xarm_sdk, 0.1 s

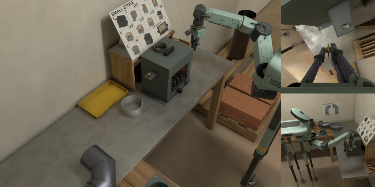R 733 -175 221, 0 0 -100, 91 -41 0, 15. Base. Camera 20 1135 1266, 48 -52 -71, -76 -65 -4
arm.set_servo_cartesian([733.4, -175.2, 221.1, -179.7, -0.1, 66.1])
arm.set_gripper_position(109)
base.move(0.0, 0.0, 0.0)

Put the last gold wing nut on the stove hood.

arm.set_servo_cartesian([748.1, -165.5, 241.4, -179.9, 0.4, 78.5])
arm.set_gripper_position(66)
base.move(0.0, 0.1, 0.0)
